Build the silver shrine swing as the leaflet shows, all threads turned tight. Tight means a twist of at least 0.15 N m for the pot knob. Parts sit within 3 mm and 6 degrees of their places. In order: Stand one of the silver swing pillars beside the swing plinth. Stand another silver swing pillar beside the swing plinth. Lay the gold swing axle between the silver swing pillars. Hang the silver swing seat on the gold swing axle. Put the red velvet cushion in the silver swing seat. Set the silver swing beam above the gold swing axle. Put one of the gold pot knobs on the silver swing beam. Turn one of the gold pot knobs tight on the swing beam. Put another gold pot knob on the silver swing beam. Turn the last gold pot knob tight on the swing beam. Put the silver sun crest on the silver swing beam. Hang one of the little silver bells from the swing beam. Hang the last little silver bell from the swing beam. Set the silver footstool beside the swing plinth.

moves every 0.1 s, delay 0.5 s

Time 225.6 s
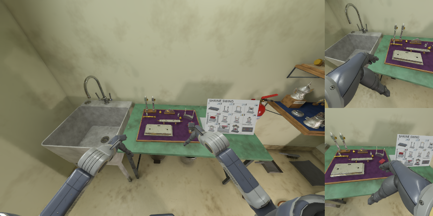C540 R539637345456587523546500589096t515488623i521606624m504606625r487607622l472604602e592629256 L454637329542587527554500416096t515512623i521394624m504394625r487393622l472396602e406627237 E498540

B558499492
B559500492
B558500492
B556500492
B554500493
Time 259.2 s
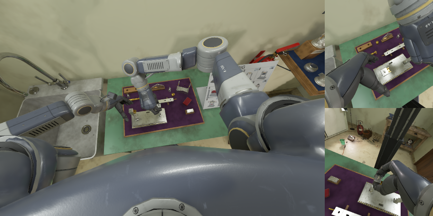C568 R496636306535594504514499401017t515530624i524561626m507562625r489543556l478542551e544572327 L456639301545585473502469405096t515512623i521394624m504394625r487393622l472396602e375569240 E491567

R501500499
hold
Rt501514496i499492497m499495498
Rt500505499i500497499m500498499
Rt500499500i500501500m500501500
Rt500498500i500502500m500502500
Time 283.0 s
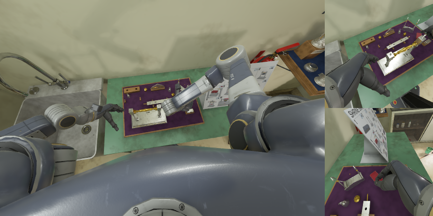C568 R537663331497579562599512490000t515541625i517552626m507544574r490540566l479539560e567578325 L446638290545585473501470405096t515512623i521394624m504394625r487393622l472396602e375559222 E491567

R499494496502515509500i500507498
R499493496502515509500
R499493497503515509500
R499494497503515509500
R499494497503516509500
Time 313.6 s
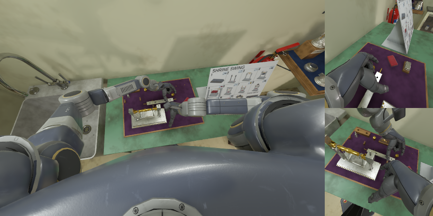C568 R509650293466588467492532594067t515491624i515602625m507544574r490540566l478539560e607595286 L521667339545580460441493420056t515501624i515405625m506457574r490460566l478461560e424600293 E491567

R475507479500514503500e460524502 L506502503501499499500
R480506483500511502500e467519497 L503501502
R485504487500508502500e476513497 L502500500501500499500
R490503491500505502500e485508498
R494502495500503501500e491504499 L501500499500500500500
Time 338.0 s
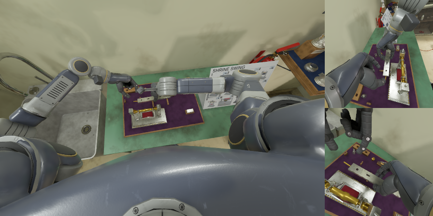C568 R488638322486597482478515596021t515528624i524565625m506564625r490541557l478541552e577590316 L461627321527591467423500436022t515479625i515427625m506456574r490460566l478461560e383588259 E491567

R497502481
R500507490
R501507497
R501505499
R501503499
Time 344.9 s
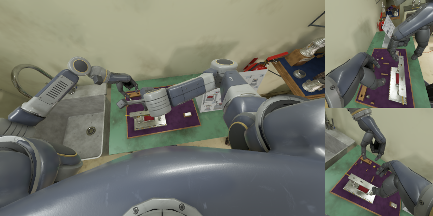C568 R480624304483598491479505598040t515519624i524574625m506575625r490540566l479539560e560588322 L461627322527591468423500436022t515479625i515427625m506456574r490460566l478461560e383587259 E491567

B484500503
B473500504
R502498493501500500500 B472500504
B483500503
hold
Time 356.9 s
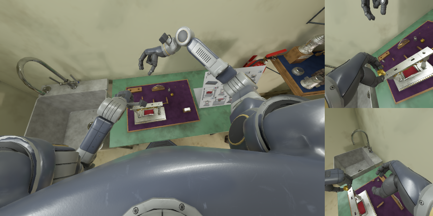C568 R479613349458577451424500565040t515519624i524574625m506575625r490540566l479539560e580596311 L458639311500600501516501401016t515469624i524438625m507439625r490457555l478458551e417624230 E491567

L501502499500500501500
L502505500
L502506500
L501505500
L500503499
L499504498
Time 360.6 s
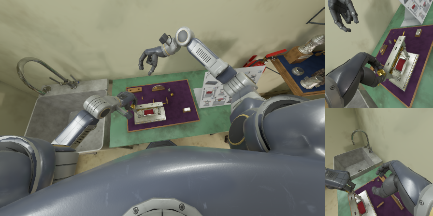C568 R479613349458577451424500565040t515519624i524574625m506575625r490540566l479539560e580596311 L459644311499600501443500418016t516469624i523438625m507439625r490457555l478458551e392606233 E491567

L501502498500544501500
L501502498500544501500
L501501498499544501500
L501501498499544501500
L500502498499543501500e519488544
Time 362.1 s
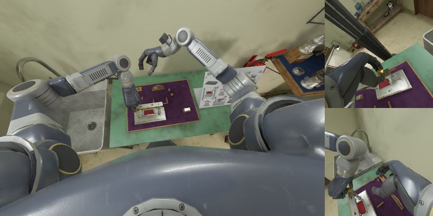C568 R479613348458577451424500565040t515519624i524574625m506575625r490540566l479539560e580596311 L459644311500600501488499599016t516469624i523438625m507439625r490457555l478458551e402579291 E491567

L500501499500502500500t500495498i500503499m500502499
L500501498500502501500t500501500i500499500m500499500
L499501498500502501500t500502500i500498500m501498500
L499501499500502500500t500503500i500496500m500496500e502495503
L500501499500500500500t500504500i500496500m500495500e501490504
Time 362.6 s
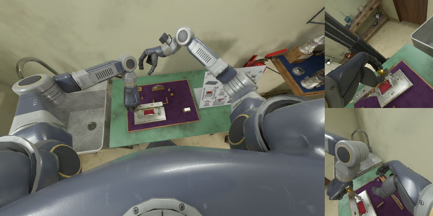C568 R479613348458577451424500565040t515519624i524574625m506575625r490540566l479539560e580596311 L459644311500600501501499600016t516469624i524438625m507439625r490457555l478458551e404579293 E491567

L500500498500492500500t500505500i500495500m500493500r500501504l500502504e496491500
L500499498500482500500t500503500l500501503
L500499498501470500500r500502507l501502506e482503484
L500500498501462500500t499500500i500499500m500499501r500501503
L499500499500459499500l500500503
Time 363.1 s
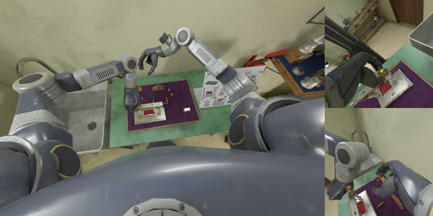C568 R479613348458577451424500565040t515519624i524574625m506575625r490540566l479539560e580596310 L459645310500600500504500600024t516474624i524434625m507435625r490457555l478458551e404577294 E491567

L500500499500458499500r500500502l500500502
L500499498500457500500
L500499498500458500500
L500500499501458499500r500500502l501500501e482511459
L500500499501458499500r500500502
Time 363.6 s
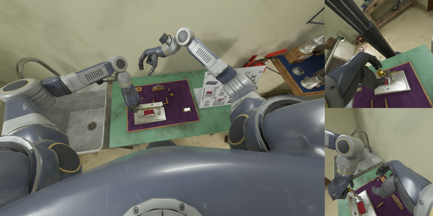C568 R479613348458577451424500565040t515519624i524574625m506575625r490540566l479539560e580596310 L459645310499600501448499585031t515476624i524431625m507430625r490459562l478460557e394579284 E491567

L500499499500458500500
L501499499500458500500r500500501l500501501e491504464
L501500499500458500500
L501500499500458500500
L501500499500457499500
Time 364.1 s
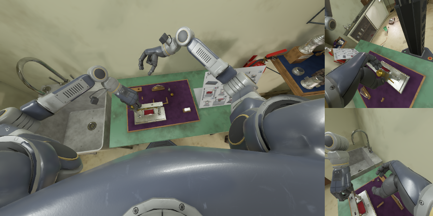C568 R479613349458577451424500565040t515519624i524574625m506575625r490540566l479539560e580596311 L459644310500600501402500520031t515476624i524430625m507430626r490460565l479460559e384586261 E491567

L501500499500457499500e513528470
L501499499500458500500
L500499499500458501500
L499500500500457501500
L499500500501457501500e541541494
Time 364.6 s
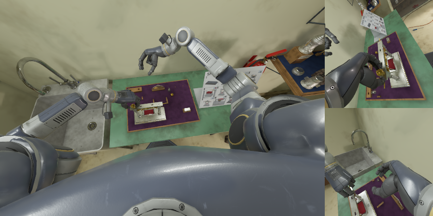C568 R479613349458577451424500565040t515519624i524574625m506575625r490540566l479539560e580596311 L459645311500600500418500443031t515476624i524430625m507430626r490460566l478461560e382590243 E491567

L499500500500457501500
L499500500500457500500
L500501499500457501500
L500501498499458501500
L500502497499458500500
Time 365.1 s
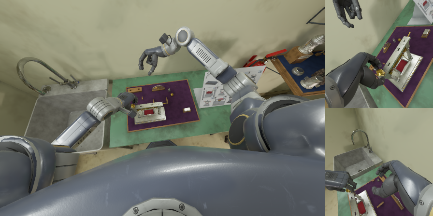C568 R479613349458577451424500565040t515519624i524574625m506575625r490540566l479539560e580596311 L459644311500600501485501401031t515476624i524430625m507430626r490460566l478461560e399613232 E491567

L500502497499460501500
L500502496498467501500e580506491
L501503495498476501500e559498495
L499502497499487501500
L499501498
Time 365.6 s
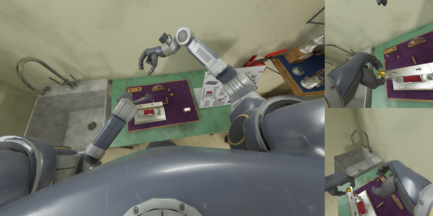C568 R479613349458577451424500565040t515519624i524574625m506575625r490540566l479539560e580596311 L458644312501600502562501421031t515476624i524430625m507430626r490460566l478461560e431629234 E491567

L499500499500499500500
hold
Lt500497500i500503500m500504500
L500500498t500495500i500505500m500506500
L500500498500499500500
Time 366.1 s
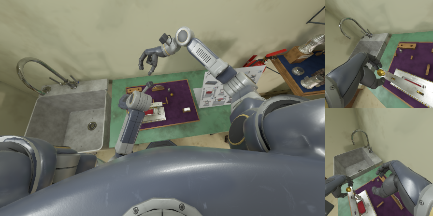C568 R479613349458577451424500565040t515519624i524574625m506575625r490540566l479539560e580596311 L458644311500600501587501450031t515476624i524430625m507430626r490460566l478461560e457631232 E491567

L500500498500498500500t500496500i500505500m500506500
L499500499500497500500t500496500i500505500m500506500
L499500499500497500500t500496500i500505500m500506500
L499500499500498500500t500498500i500501500m499502499
L500500498500498500500t501492498i499502499m499503498r500500499l501499499
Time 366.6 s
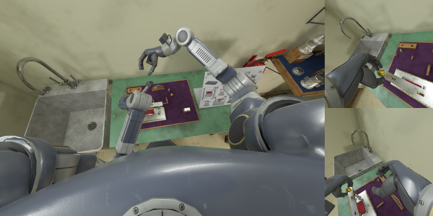C568 R479613349458577451424500565040t515519624i524574625m506575625r490540566l479539560e580596311 L458644311500600501587501451023t515473624i524435625m507435626r490460566l478461560e458630232 E491567

Lt502486496i499504498m499505497r500500497l501499497
L500500499500507500500t502485495i499506498m500506497
L499500499500517500500t502485496i499508498m500508497r500500497
L499500499500527500500t501486496r500500497l501500498
L499500500500535500500l501500498e420496508
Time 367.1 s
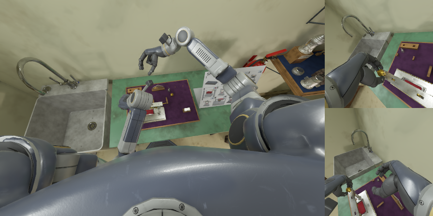C568 R479613349458577451424500565040t515519624i524574625m506575625r490540566l479539560e580596311 L458644311500600501589501455019t515472625i524437626m506439626r490460566l478461560e461630232 E491567

L499500500500540500500r500500497l500500498e418486506
L499500498500541500500t500486496r500499497l500500498
L501500497500542500500
L501500498499543500500r500499497l500499498e444468493
L501500499499543500500
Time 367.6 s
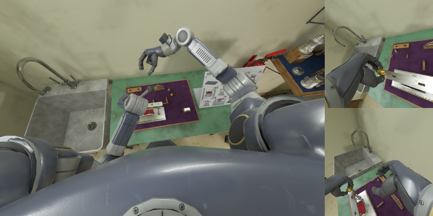C568 R479613349458577451424500565040t515519624i524574625m506575625r490540566l479539560e580596311 L458644311499600501566501425016t516470624i524437626m506440625r490460561l479460556e436630234 E491567

L501500499500543499500e458466497
L501501499500543499500t499486496m500506498r500499499l500499498
L500501499500542500500
L500501499500542500500e465450525
L500501500500542500500
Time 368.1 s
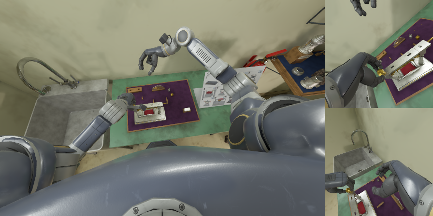C568 R479613349458577451424500565040t515519624i524574625m506575625r490540566l479539560e580596311 L459645311499600500491500400016t516470624i524437626m506440625r490459557l478459553e401614233 E491567

L500500501500542500500e485465533
L500500501500543500500
L501500500500543499500
L501500500500543499500
L501500499500543500500
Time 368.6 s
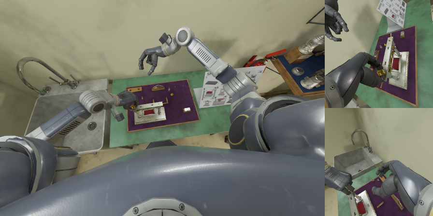C568 R479613349458577451424500565040t515519624i524574625m506575625r490540566l479539560e580596311 L459645310499600500421499438016t515470624i524438626m506440625r490458556l478459551e381589243 E491567

L501500498500543500500e514495541
L500500499500542500500
L500500499500542500500
L500500499500543501500e523490541
L500500498500543501500
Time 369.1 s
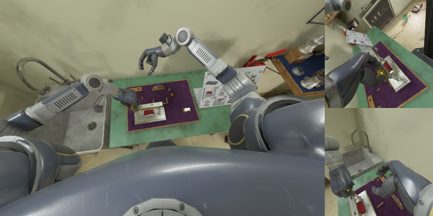C568 R479613349458577451424500565040t515519624i524574625m506575625r490540566l479539560e580596311 L459644310499600501401499516016t515470624i524438626m506439626r490458556l478459551e383583261 E491567

L500500498500542501500e526484537
L500500499500542500500e526482534
L500500499500536500500
L500500499500527500500
L500500499500516501500
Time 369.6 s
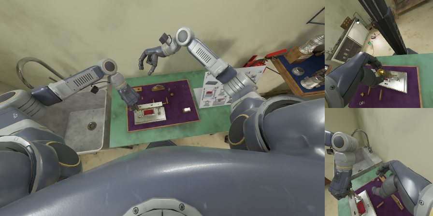C568 R479613348458577451424500565040t515519624i524574625m506575625r490540566l479539560e580596310 L459645310500600500444500583016t515470624i524438626m506439626r490458556l478459551e393579283 E491567

hold
hold
L499500498501501500500t500491497i499505498m500504498
L500500498501502499500t500498500i500501500m500501500
L500500499500502500500t500501500i500499500m500499500
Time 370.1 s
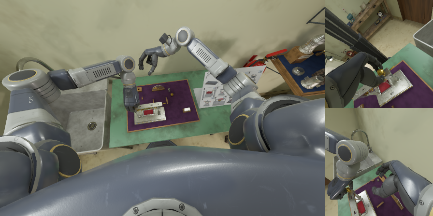C568 R479613348458577451424500565040t515519624i524574625m506575625r490540566l479539560e580596310 L459644310500600500499500600016t515470624i524438626m506439626r490458556l478459551e403574295 E491567

L500499499500502500500t500502500i500497500m500497500
L500500499500502500500t500503500i500496500m500496500
Lt500505500i500494500m500493500r500500501l500500501
L500500498500492500500t500505500m500492500r500501502l500501504e497499498
L500499498500482500500m500495500r500502506l500501503
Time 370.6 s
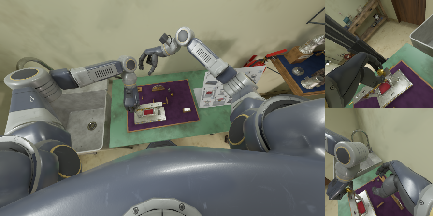C568 R479613348458577451424500565040t515519624i524574625m506575625r490540566l479539560e580596311 L459644310500600501502499600018t515472625i524437626m506439626r490458556l478459551e404573295 E491567

L500499499500470500500t500501500i499499500r500501504l501502505
L500500499501461499500t500499500r500501503l501500503e477509476
L500500499501458499500r500500502l500500503
L500499498500458499500r500500502l500500502e475509468
L500499499500458500500r500500502
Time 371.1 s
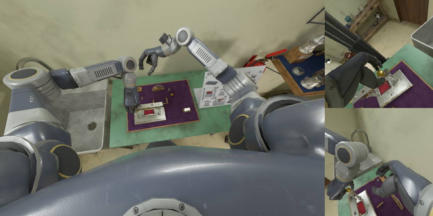C568 R479613348458577451424500565040t515519624i524574625m506575625r490540566l479539560e580596310 L458644310499600500491499600032t515477624i524431626m506430626r490459559l478459554e402574293 E491567

L501500499500458500500r500500502l500500501e479508464
L501500499500458499500r500500502l501500501
L500500499500458500500r500500502e483504462
L500500499500458500500
L501499499501458500500l500501501e487498466
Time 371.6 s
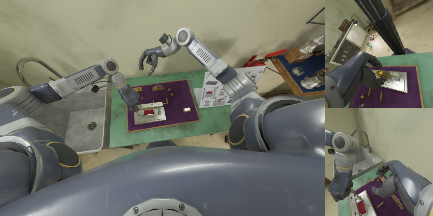C568 R479613348458577451424500565040t515519624i524574625m506575625r490540566l479539560e581596311 L459644310499600501423499564031t515476624i523430626m506430626r490460563l478460558e389578277 E491567

L501499499501458500500
L501499499500458500500e496508470
L501500498500459499500e504526466
L501500499500459499500e512538467
L500500500500458500500
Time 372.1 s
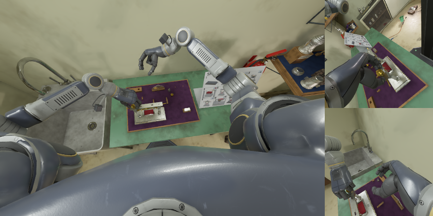C568 R479613349458577451424500565040t515519624i524574625m506575625r490540566l479539560e581596311 L459645311499600501401499488031t515476624i523430626m506430626r490460566l479460559e380580256 E491567

L500499500501458501500
L500499500501457501500
L500499501500457500500
L499500500500457500500
L499501499500457501500
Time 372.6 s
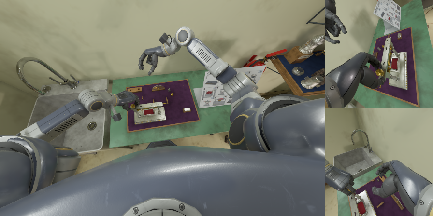C568 R479613349458577451424500565040t515519624i524574625m506575625r490540566l479539560e580596311 L459645310500600500439500421031t515476624i523430626m506430626r490460566l479461560e384595238 E491567

L500501499499457501500
L500501499499458501500
L500502498499459501500e574525499
L500502497499461501500
L500502496499467501500
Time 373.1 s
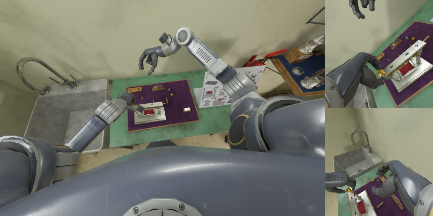C568 R479613349458577451424500565040t515519624i524574625m506575625r490540566l479539560e580596311 L459644311501600502516502401031t515476624i523430626m506430626r490460566l479461560e408619233 E491567

L501502495498475501500
L500502497499485501500
L499501498500494500500
L498501498500499500500
hold
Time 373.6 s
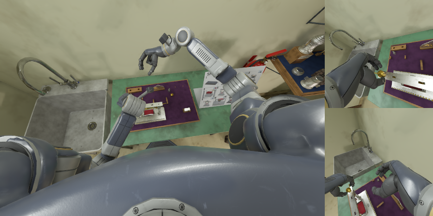C568 R479613349458577451424500565040t515519624i524574625m506575625r490540566l479539560e580596311 L458644311500600502579501439031t515476624i523430626m506430626r490460566l479461560e447631232 E491567

hold
hold
hold
L501500499
hold
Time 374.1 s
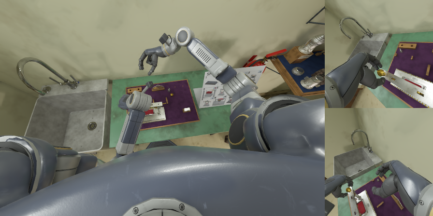C568 R479613349458577451424500565040t515519624i524574625m506575625r490540566l479539560e580596311 L458645311500600501587501450031t515476624i523430626m506430626r490460566l479461560e458630231 E491567

hold
L499500498500499500500t500498500i500503500m500503500
L499500498500498500500t500495500i500506500m500506500
L500500498500498500500t500495500
L500500499500498500500t500495500i500506500m500506500
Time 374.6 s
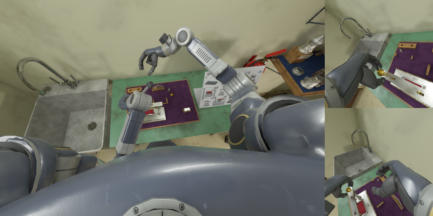C568 R479613349458577451424500565040t515519624i524574625m506575625r490540566l479539560e580596311 L458645311500600501587501450031t515476624i523430626m506430626r490460566l479461560e458630231 E491567

L500500499500497500500t500495500i500506500m500506500
Lt500501500i500504500m500506500
L499500498500498500500i500501499m500504499
L499500498500499500500t501493498i499504498
L500500499500508500500t501485496i499506498m500503497r500500497l501499498
L500499499500518500500i499505499m500503498
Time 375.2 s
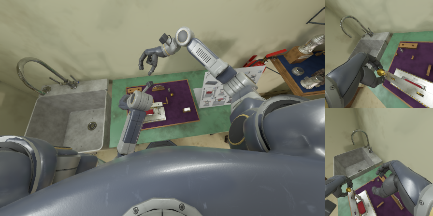C568 R479613349458577451424500565040t515519624i524574625m506575625r490540566l479539560e580596311 L458645311500600500588500453020t515472625i524436626m506437626r490460566l479461560e461630231 E491567

L499499499501526500500t501488497i499506499l501500497e433503509
L499499500501531500500i499507498m499505498r500500497l500500497
L498500498500535500500t501489497i499508498
L500499498499540500500t501487497m499506498r500500497l500500498
L501499498499542500500t501486496i499509497r500500497l500499498e434471498
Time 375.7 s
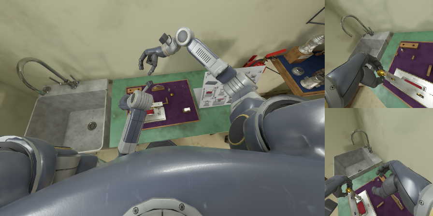C568 R479613349458577451424500565040t515519624i524574625m506575625r490540566l479539560e580596311 L458645311500600500585500448017t515471624i524438626m507439625r490460564l479461559e453631231 E491567

L501499498500543500500t501485496l500499498
L501500498500543500500m500506497r500499497l500499498
L501500499500543500500l500499498e453460499
L501500499500543499500l500499498
L501500499500543499500m500505498r499499499
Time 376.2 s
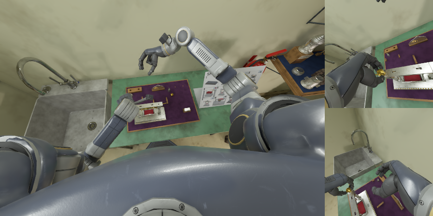C568 R479613349458577451424500565040t515519624i524574625m506575625r490540566l479539560e580596311 L459645311499600500535501406017t515470624i524438626m506440625r491460560l479461555e412622235 E491567

L500500500500542500500
L500500500500541500500e474445534
L500500501500540500500r500498499
L500500501500539500500e496474531
L500500501501539499500
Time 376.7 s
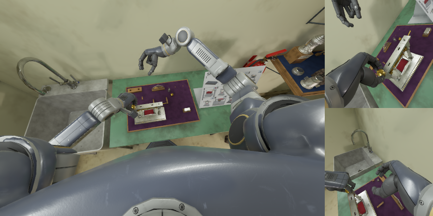C568 R479613349458577451424500565040t515519624i524574625m506575625r490540566l479539560e580596311 L459645310499600500455500411016t515470624i524439626m506440625r491459557l478459552e385597238 E491567

L501499499500541499500
L501499499500542500500
L501499499500543500500e515501538
L501499499500543500500
L501499499500543500500e520494541
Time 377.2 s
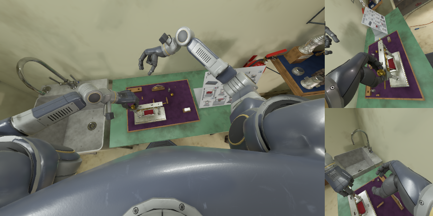C568 R479613349458577451424500565040t515519624i524574625m506575625r490540566l479539560e580596311 L459645310499600500405499468016t515471624i524439626m506440625r490457556l478459551e378578254 E491567

L501500498500543500500
L501499499500542501500
L500499499500542501500e527491536
L500499498500543501500e528485535
L500499498500540500500e526483530
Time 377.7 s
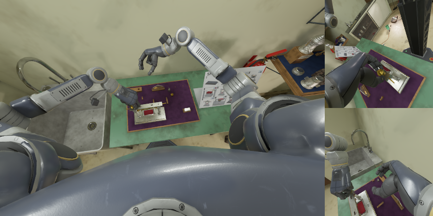C568 R479613349458577451424500565040t515519624i524574625m506575625r490540566l479539560e581596311 L459645310500600501411500546016t515471624i524439626m506440625r490457556l478459551e387577274 E491567

L500499499500531500500
L500499499500521501500
L499499498500511501500
L499499498500503500500
hold
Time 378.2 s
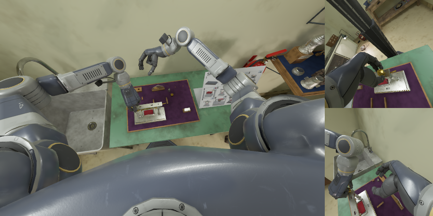C568 R479613348458577451424500565040t515519624i524574625m506575625r490540566l479539560e580596310 L459645310500600501473499596016t515471624i524438626m506440625r490457556l478459551e400572293 E491567

hold
hold
hold
L500498499
hold
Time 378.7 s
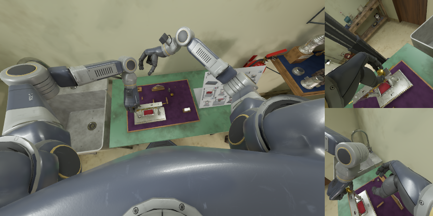C568 R479613348458577451424500565040t515519624i524574625m506575625r490540566l479539560e580596310 L459645310500600500500500600016t515471624i524438626m506440625r490457556l478459551e404571296 E491567

hold
L500498499500501500500t500490497i499506498m500503499
L500498499500502500500t500498500i500501500m500501500
L501498499500502500500t500501500i500499500m500499500
L501499499501502500500t500502500i500498500m500498500
L500499499501503500500t500503500i500497500m500496500
L499499498500501500500t500505500i500494500m500493500r500501501l500500501
L500500498500492500500t500505500i500494500m500493500r500502504
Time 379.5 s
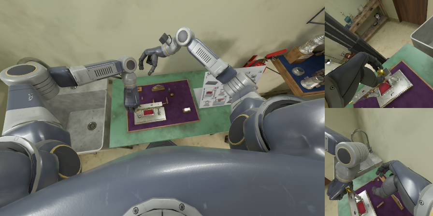C568 R479613348458577451424500565040t515519624i524574625m506575625r490540566l479539560e580596310 L459645310500600500501500600017t515471624i524438626m506440625r490457556l478459551e404570296 E491567

L500500499500482500500r500501503l501502505e490502492
L500500499500470500500t500500499i499498500r500502506l500501503
L500500499500461499500t500499500r500501504l501503504e476507477
L500499498500458499500l501502503
L500499499501458500500r500500502
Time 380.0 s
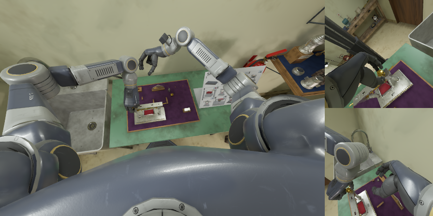C568 R479613348458577451424500565040t515519624i524574625m506575625r490540566l479539560e580596310 L459645310500600501502499600027t515476625i524433626m506434626r490457556l478459552e403571296 E491567

L501500499501458500500r500500502l500500502e476507467
L501500499500458499500r500500502
L500499499500458499500r500500502e480504464
L500499499500458500500l500499501
L500500499500458500500e484497466
